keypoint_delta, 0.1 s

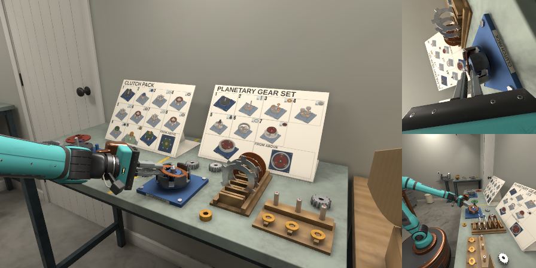R -128 332 656, 82 30 49, -26 95 -15, 9. Camera 406, 0 32 95, 100 1 0

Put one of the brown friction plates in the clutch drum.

R494500498502492500497509498
